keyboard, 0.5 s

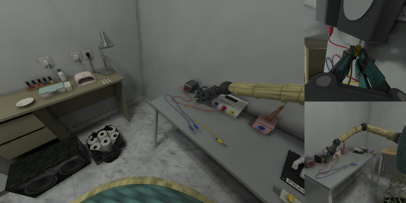R 384 556 706, -41 74 53, 46 67 -58, 12. Base. Camera 605, 0 65 76, 100 0 0

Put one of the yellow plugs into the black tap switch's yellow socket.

> d9 w7 x12
